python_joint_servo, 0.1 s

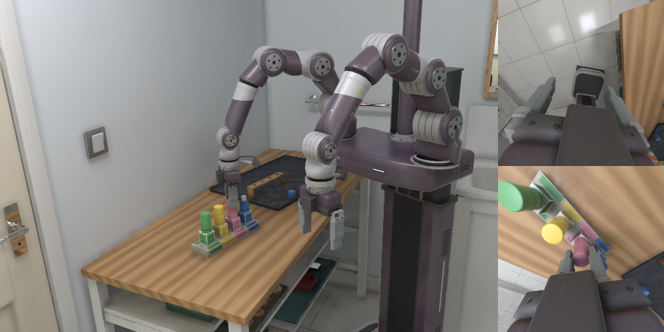R joints 18 29 40 86 0 25 1, 429 -311 128, 1 -1 -100, -32 -95 0, 30. L joints -2 29 23 89 0 39 2, 482 172 212, 0 0 -100, 0 -100 0, 94. Torso joints 793. Base. Camera 1182 909 742, -53 -78 -32, -82 58 -5
right.servo_j([0.318, 0.499, 0.698, 1.499, -0.009, 0.434, 0.011])
right.gripper.move(0.030)
left.servo_j([-0.039, 0.513, 0.393, 1.557, -0.002, 0.679, 0.040])
left.gripper.move(0.094)
torso.move(0.793)
base.move(0.000, 0.000, 0.000)

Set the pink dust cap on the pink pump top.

right.servo_j([0.321, 0.505, 0.695, 1.493, 0.003, 0.444, -0.003])
right.gripper.move(0.040)
left.servo_j([-0.039, 0.513, 0.393, 1.556, -0.002, 0.680, 0.041])
